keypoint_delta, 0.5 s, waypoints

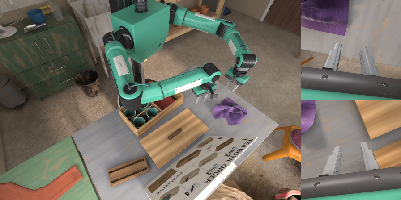R 261 697 523, 1 100 1, -94 1 -34, 37. L 471 723 630, -1 100 0, -63 0 78, 35. Base. Camera 800, -2 80 60, 100 3 0

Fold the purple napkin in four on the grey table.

R602523457502499487505501511 L506505473506501501496500494 B500500500
